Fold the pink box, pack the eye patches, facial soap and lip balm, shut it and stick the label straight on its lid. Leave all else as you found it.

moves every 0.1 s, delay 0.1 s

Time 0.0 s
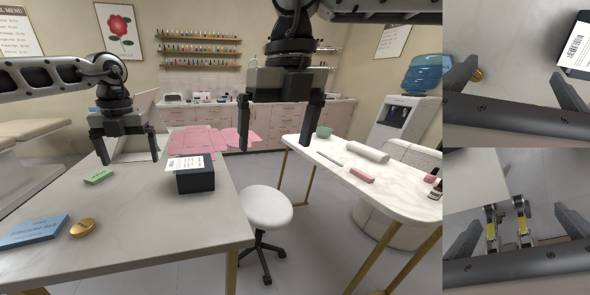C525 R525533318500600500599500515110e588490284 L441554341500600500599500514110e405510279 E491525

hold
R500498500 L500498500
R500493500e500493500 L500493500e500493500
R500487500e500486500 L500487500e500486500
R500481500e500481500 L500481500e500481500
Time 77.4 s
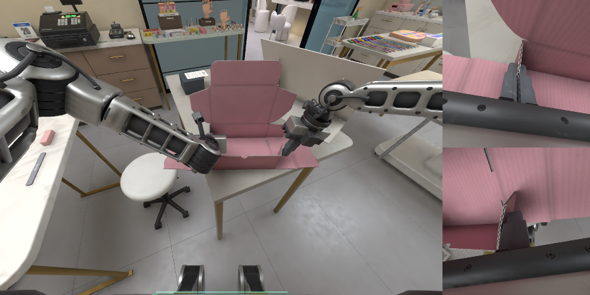C549 R551603333474597499597526501000e613526282 L489601351499553585600500501002e432530307 E500549

R466499504 L502504500502501500500
R467498494
R474498489
R483499487
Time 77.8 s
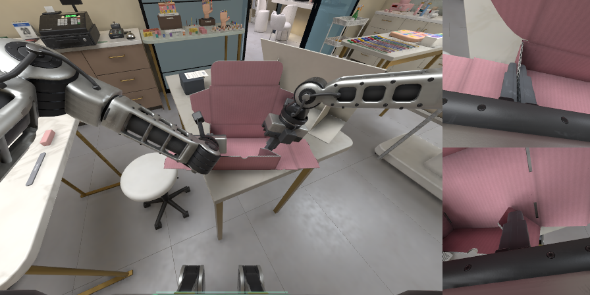C549 R536602333474597500597526501000e604524291 L490601351500553585600500500002e432530307 E500549

R488500484
R491500484
R495500490
R499496499
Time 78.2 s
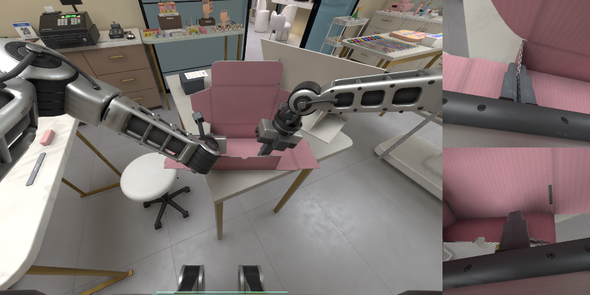C549 R531602327474597500597526501000e603523291 L490601351500553585600500500002e432530307 E500549

R503478512
R510463523501500500500e502484495
R528472528507500500500
R545491528513500500500
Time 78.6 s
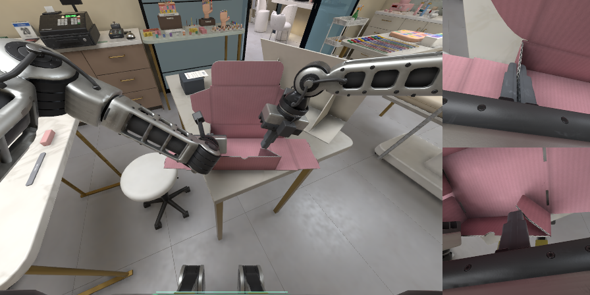C549 R535591333474596502596526502000e604520290 L490601351500553585600500500002e432530307 E500549

R554500528516500500500
R553502529518500500500
R547504535522500500500
R539507541527500500500e515510480
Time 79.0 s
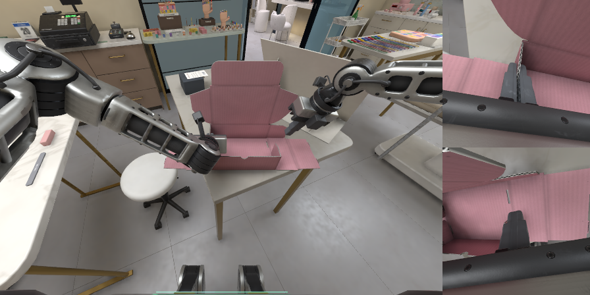C549 R557591346473593527596525509000e615522279 L490601351500553585600500500002e432530307 E500549

R525509543529501500500
R511511543529501500500
R492511534523500500500
R471509518513499500500
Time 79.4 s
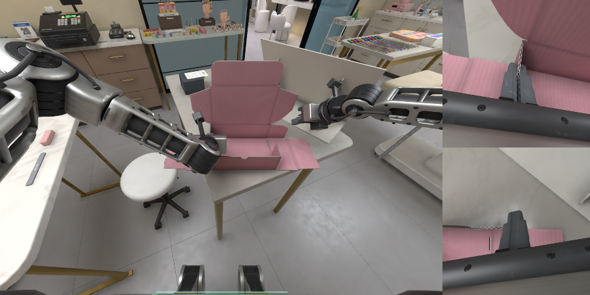C549 R566595364474574562597519517000e619528274 L490601351500553585600500500002e432530307 E500549

R468508501500500500500
R483509485485501500500e492495510
R495509475476500500500e495492506
R491509470476499500500
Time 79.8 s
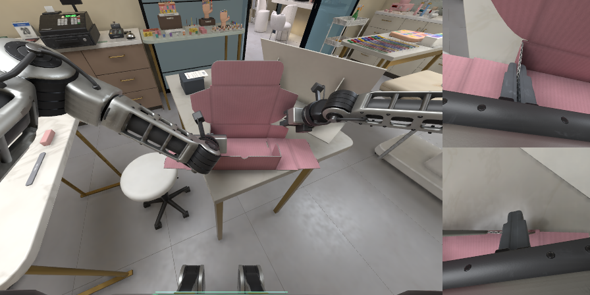C549 R557598363474579556597521516000e615530280 L490601351500552585600500500002e432530307 E500549

R482509468481499500500
R474508473488500500500
R469507482
R466506492
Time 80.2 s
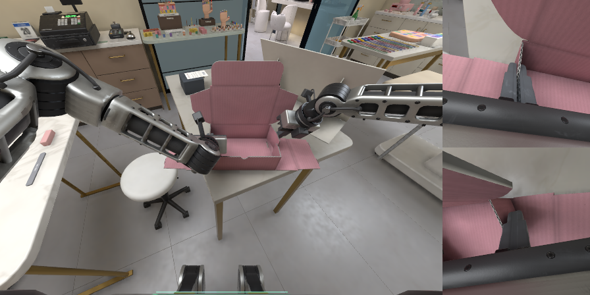C549 R549602350474590536597524511000e613528283 L490601351500552585600500500002e432530307 E500549

R465505501
R470502508
R478500511e483499515
R485499514e484498513
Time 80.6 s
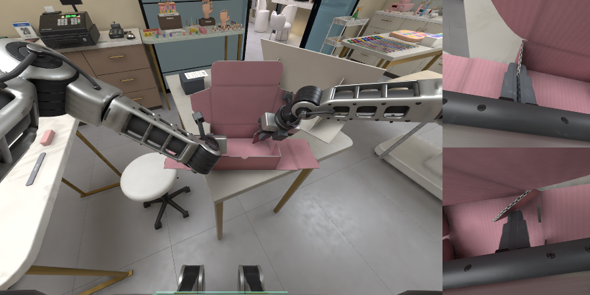C549 R535603351474590536597524511000e605529291 L490601351499553585600500501002e432530307 E500549

R488498516e487499510
R493498512e492500506
R498499505e497499502
R503488493
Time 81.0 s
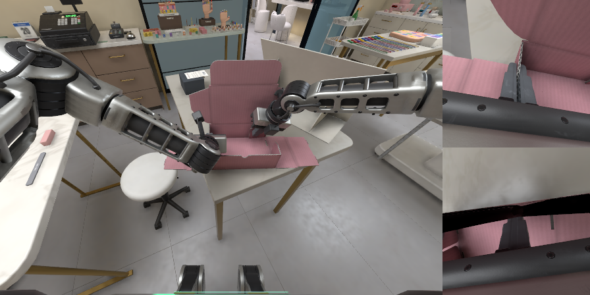C549 R531603356474590535597524511000e599529295 L489601351498553585600500502002e432530308 E500549

R507474481
R517471477498500500500
R528477480496500499500
R537484485493501498500
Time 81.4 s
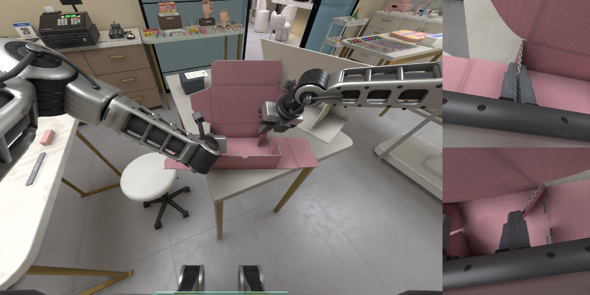C549 R536593348474590534597524511000e605524290 L490601351500552585600500500002e432530308 E500549

R542489488492501498500
R545492490491501497500
R544493490491500497500
R529495493494500498500e509497487
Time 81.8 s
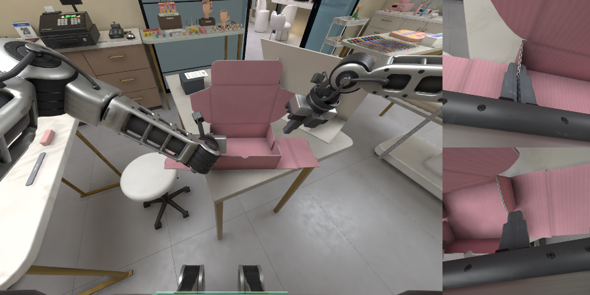C549 R555588343478595523598521507000e615523279 L490601351500552585600500500002e431530307 E500549

R511498498
hold
hold
R522505500496500499540
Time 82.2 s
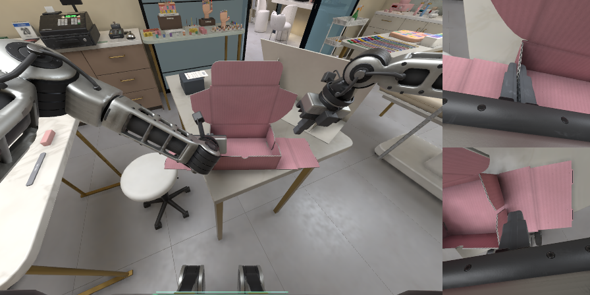C549 R560587341479596520598520506000e617522276 L490601351500552585600500500002e432530307 E500549

R543509500493500499540
R551510500492500499540
R550509500492500498530
R549511499492500498500
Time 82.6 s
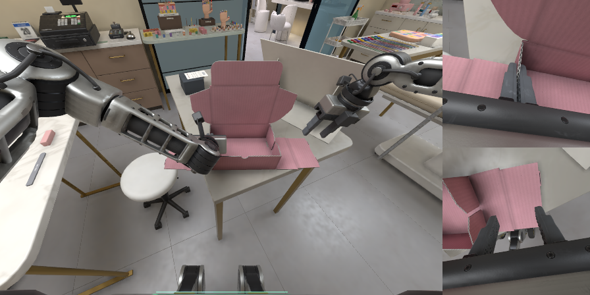C549 R577590341481598510598519504068e620525272 L490601351500552585600500500002e432530307 E500549

R546514499492500499500e500502500
R534522500494500499500
R520529501497500499500
R507534500498500499500 L498504499502500495500
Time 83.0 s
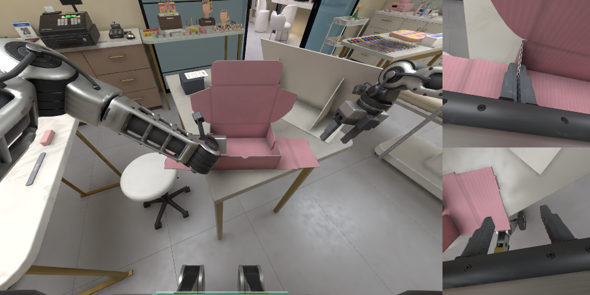C549 R595598341482598501598518502070e620527272 L490601351500552585600500500002e432530307 E500549

R499532500 L496504499502500490500
R497520500 L497505499502500492500
hold
hold
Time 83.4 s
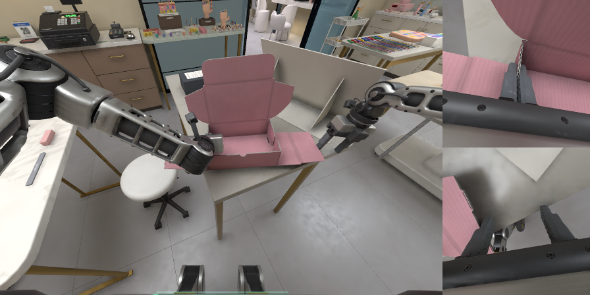C549 R595609341482598499598518502070e619531275 L489601351505552585599490500002e427531307 E500549

hold
R495495501
R490491500
R488488500
R487486500
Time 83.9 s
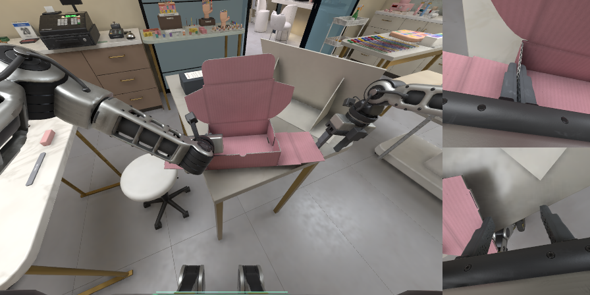C549 R593607341483599500599517502069e619530275 L489601351505552585600490500002e427531307 E500549

R483482501502500500500 L501504500502499500500
R479479502505500500500 L502504500502500501500
R477479502506499500500 L503505500502500501500
R478480503506500499500 L503504500502500502500
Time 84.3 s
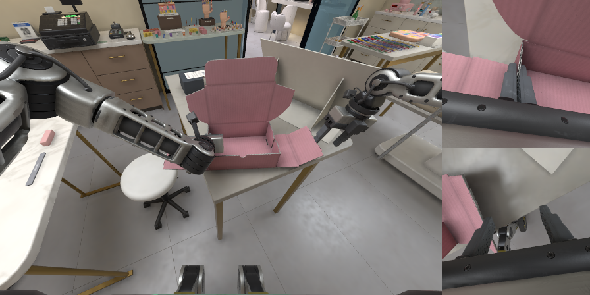C549 R588599341483599503599516502069e619527273 L489601351503552585600493501002e428530307 E500549

R477482503506500498500
R476483502506500498500e498489501 L503505500502500501500
R475484502506500497500 L503505500502501501500
R476486503506501497500 L503505500502501501500
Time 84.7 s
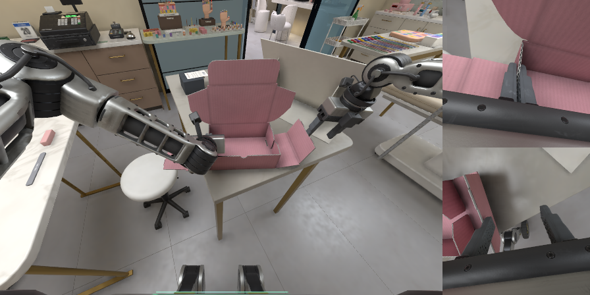C549 R578591342486598512599514504070e619524273 L489601351501552585600497501002e430530307 E500549

R475487504506501497500 L503505500502501501500
R474489503507501497500 L503505500502501501500
R474492503507501497500 L503505500502501501500
R474494503507501497500
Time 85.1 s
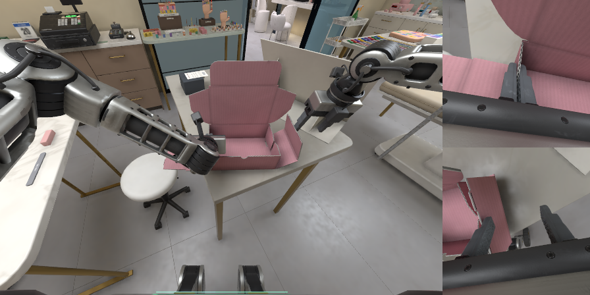C549 R567585343491597522600508504070e617520276 L489601351499552585600499501002e431530308 E500549

R473496503507501497500
R472498503507501498500
R472502503507501498500e486493515
R474507503507501498500
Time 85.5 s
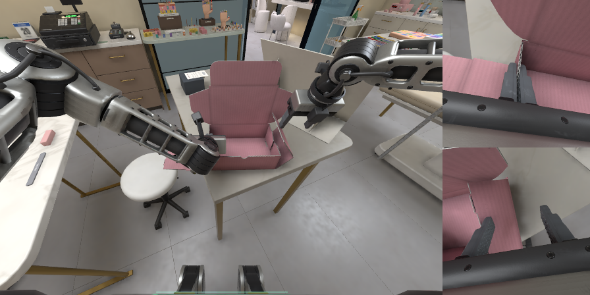C549 R555582344496594533600503503070e613518281 L489601351499552585600500501002e432530308 E500549

R477512503508501498500
R480516504510501499500
R486522503509500499500
R493526503506500500500
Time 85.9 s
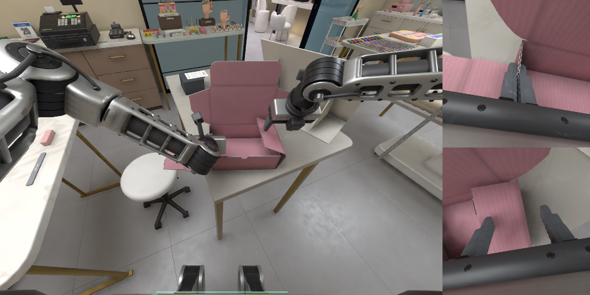C549 R544587345499589545600500502070e606518288 L489601351499552585600500501002e432530308 E500549

R500528502503500500500
R506528503503500500500
R508527508510500499500
R507525513516500498500
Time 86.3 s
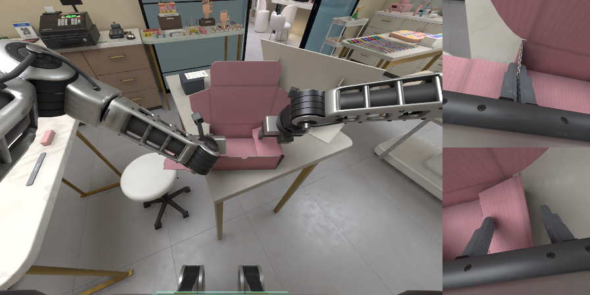C549 R543597346498586551600500502070e605524290 L489601351499552585600500501002e432530308 E500549

R505515510512500498500
hold
R501500502
hold
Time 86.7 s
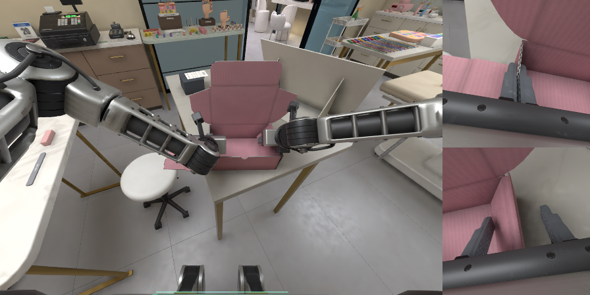C549 R545604349500577564600498502070e606530290 L490601351500552585600500500002e432530308 E500549

R501500501500501500460
R500500501500500500460
R500500501500500500460
R501499501500500500465
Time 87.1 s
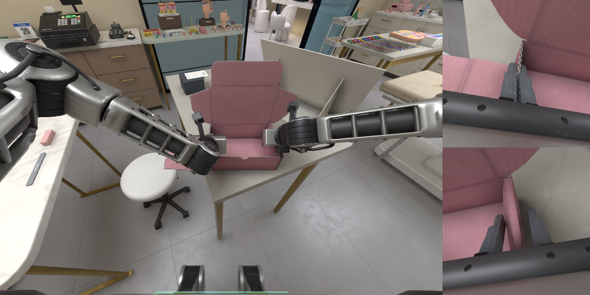C549 R545604349500577564600498503031e605530290 L490601351500552585600500500002e431530307 E500549

R501499501e498497501 L500505501
R500501500e497497502
hold
hold
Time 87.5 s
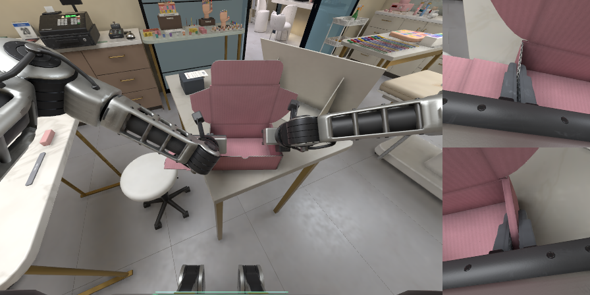C549 R545603349500577564600499502009e605529290 L490600351500552585600500500002e431530308 E500549

hold
R499506500500499499507
R499512499500499498500
R500517499
R501522499499500498507
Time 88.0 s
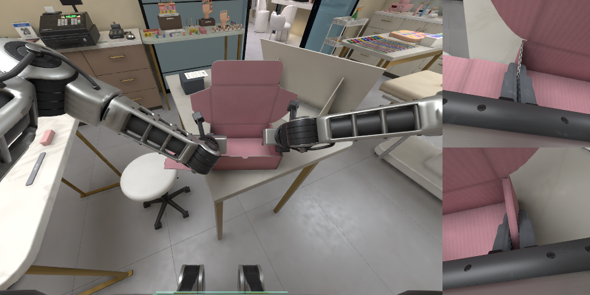C549 R545604350500576565600498503010e605529291 L490601351500552585600500500002e432530308 E500549

R501519499
R501516499
hold
hold
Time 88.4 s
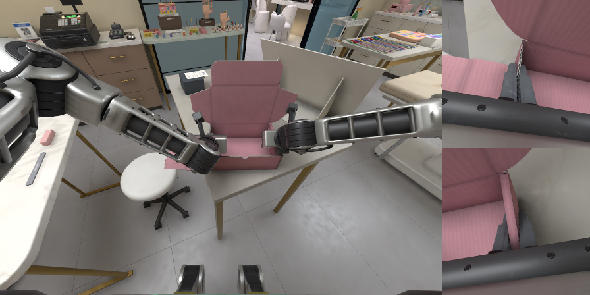C549 R545606350500577564600498503010e605530291 L490601351500552585600500500002e432530308 E500549

hold
R500512500500500499490 L500503501502500500538
R500509500500501500500 L500502501
R500506501500501501500 L500501501
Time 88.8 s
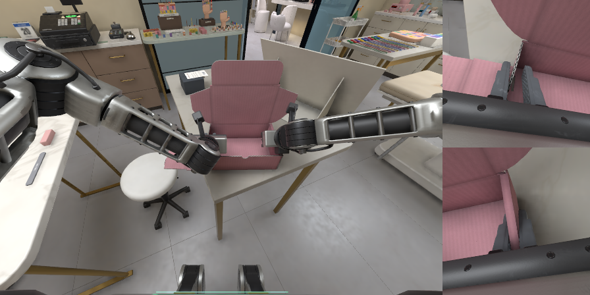C549 R545606349500577564600498503009e605530291 L490600351500552586600500500035e432530308 E500549

R500503501500500502500 L501501500499500501500
L507503492489500500500
L514504485479501498500
L520502490477504495500
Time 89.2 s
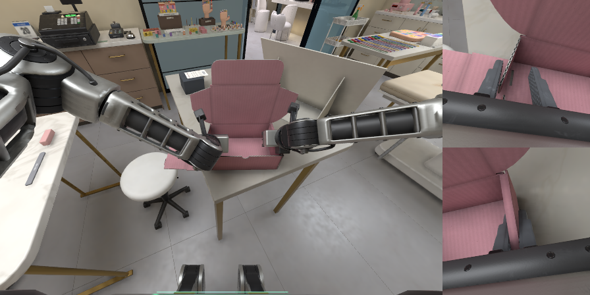C549 R545605349499577564600500502009e606530290 L492601348500561579600499500040e432528307 E500549

L523502500477506492500
R500502501 L522502506475507490500
R499502501501500500500 L521501509474508488500
L521499510482507487500
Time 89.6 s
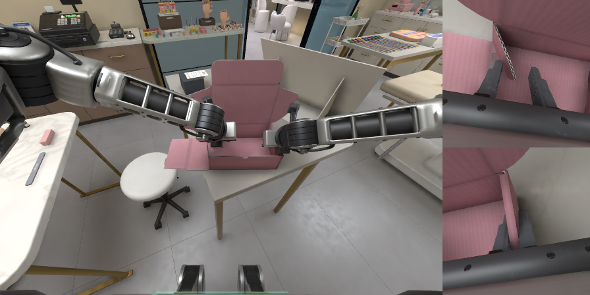C549 R545606349499577564600500502009e605530290 L501602348515585550599486494040e429525307 E500549

L520499510491506489500e501506501
L516499512497504492500
L512498513500503494500
L506500508
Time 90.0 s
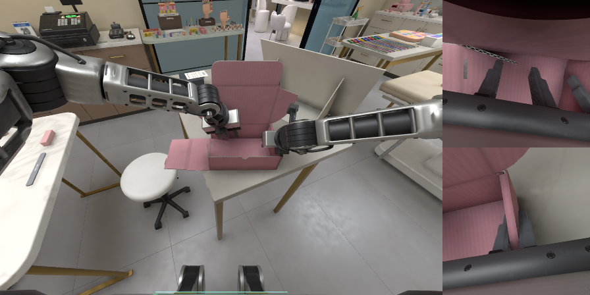C549 R545606349499577564600500502009e605531291 L509601353532587537595470489040e429527307 E500549

L501497502
L496483489500499502500
L489470477499498503500
R500502500 L475473476497498504500
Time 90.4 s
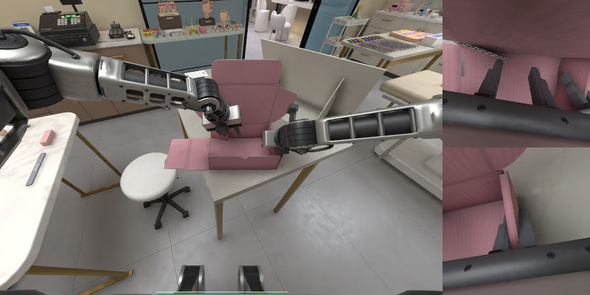C549 R545606349499577564600500502009e605531290 L509596351532587537595470489040e428526306 E500549

L460483481494498506500
L452490486492498507500
L449494488490498506500
L448495489490498506500e468493482
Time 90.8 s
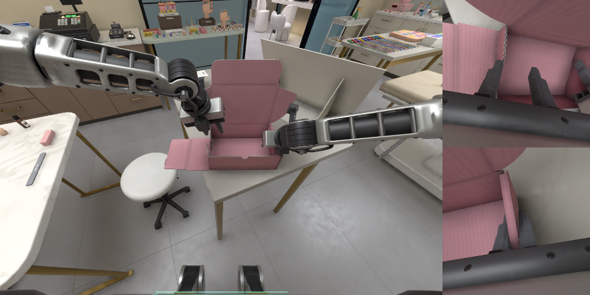C549 R545606349499577564600500502009e605531290 L492589343524592530597477494040e416518301 E500549

L451495490491499506500e472493482
L469498493494499504500
hold
hold
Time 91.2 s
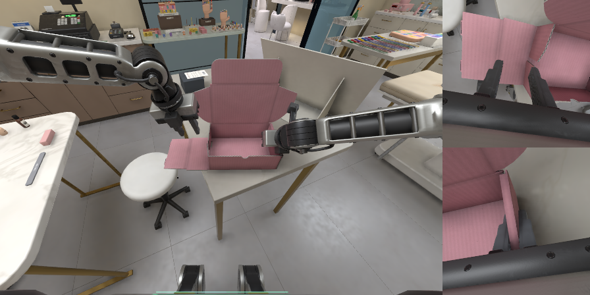C549 R545606349499577564600500502009e605530290 L475586339518596521598482498040e405516294 E500549

L500500500500500501500
L496502500499500501530
L479510500497500500500
L459519499494500500500
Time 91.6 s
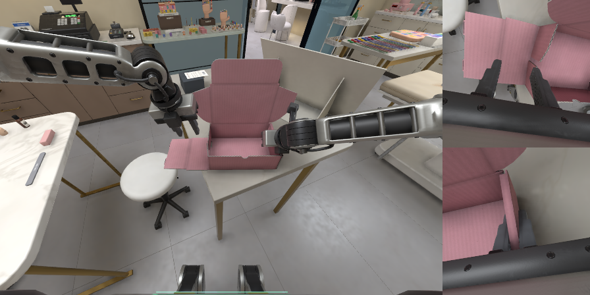C549 R545606349499577564600500502009e605530290 L474587339517597520599483498061e404516294 E500549

L450523498492500500500
L450523498491500500500
L451523498492500500500e481511484
L454525498493500500500
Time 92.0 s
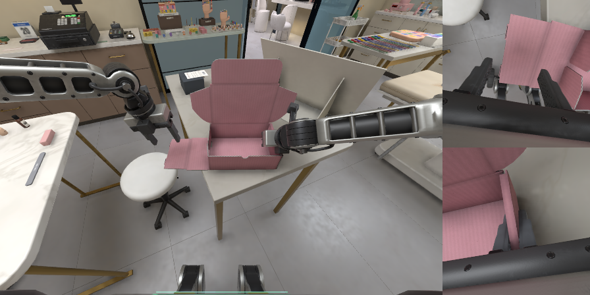C549 R545606349499577564600500502009e605530290 L452597339517598508598482501070e394522287 E500549

L466529499494500500500
L479535499496500500500
R500504500 L492537500
R500505500 L500535500
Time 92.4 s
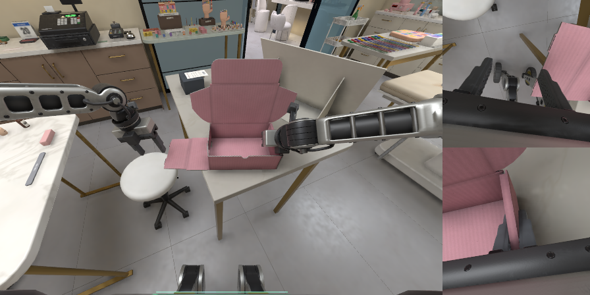C549 R545606349499577564600500502009e605530290 L439611338518598501598482502070e389528284 E500549

L503521500
L502507500
hold
L500500500499499500500
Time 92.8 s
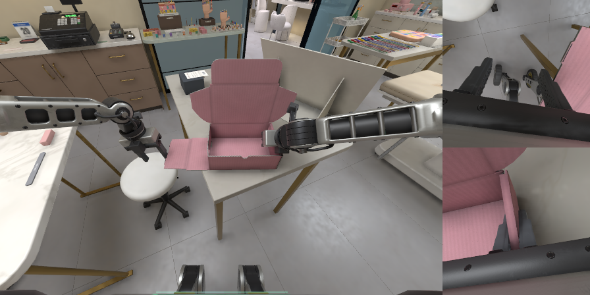C549 R545606349499577564600500502009e605530291 L440618338518598501598482502070e391533286 E500549

L500500501
hold
L501499501
L505495500
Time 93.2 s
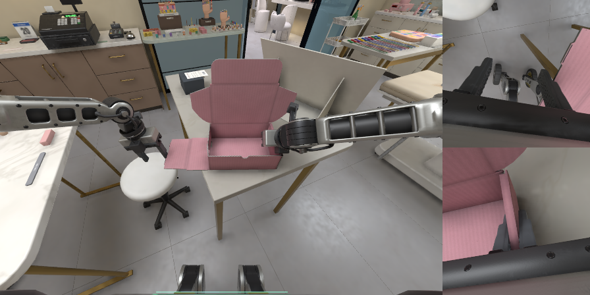C549 R545606349499577563600500502009e605530291 L440618338518598500598482503070e391533286 E500549

L509491500
L509487501
L511483501501501500500
R500505500 L514478501502501500500e502486501
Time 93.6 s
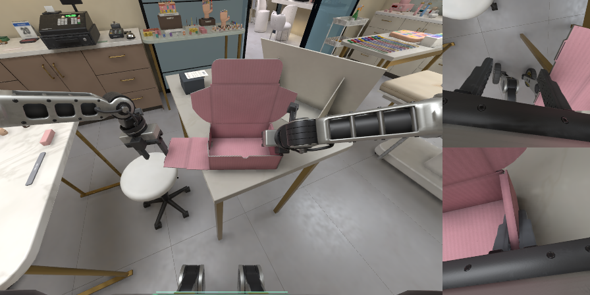C549 R545606349499577563600499502009e605530291 L442614338517599500599483503069e392531286 E500549

L517475502504500499500
L519475503504500500500
L520476503504500501500
L520477503505500501500
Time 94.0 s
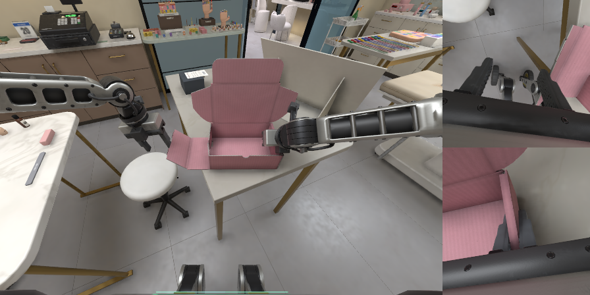C549 R545605349500577563600499502009e605530291 L448603339516599505599484501070e392525286 E500549

L520478503505500502500
L521479503505499502500
L522480503505499502500
L522481503505500503500
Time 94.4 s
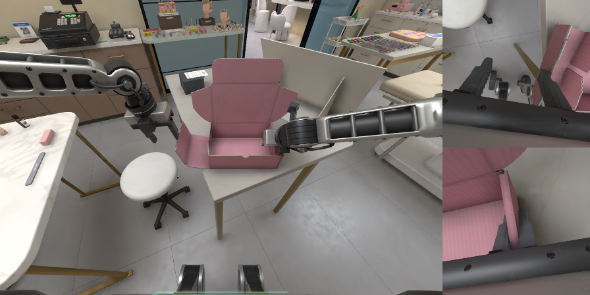C549 R545605349500578563600500501009e605530291 L456593340514598513599486501070e395520288 E500549

L523482503505500503500
L524484504506499503500
L525486504506499504500
L526489504506499503500e523486512
